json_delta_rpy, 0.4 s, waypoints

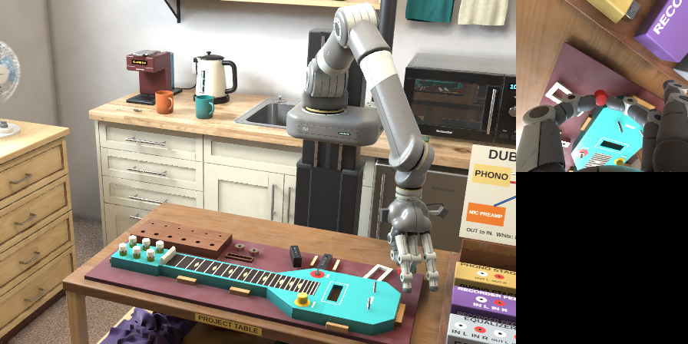R 601 349 73, 10 5 -99, 88 46 11, 16, tips 0 -22 158, 30 109 169, 0 17 160, -30 102 172. Base. Camera 1970 448 809, -88 -31 -35, -34 94 2

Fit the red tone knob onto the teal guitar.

{"arm": {"position": {"x": 28.6, "y": -100.1, "z": 15.4}, "rotation": {"roll": 0.0, "pitch": 0.2, "yaw": 2.0}, "grip": 0.01, "thumb": {"thumb_x": 0.0, "thumb_y": 3.0, "thumb_z": -1.0}, "index": {"index_x": 0.0, "index_y": -7.5, "index_z": 3.8}, "middle": {"middle_x": 0.0, "middle_y": -5.9, "middle_z": -2.9}, "ring": {"ring_x": 0.0, "ring_y": -2.0, "ring_z": 1.6}}, "base": {"forward": 0.1, "left": 0.0, "turn_left": 0.0}}
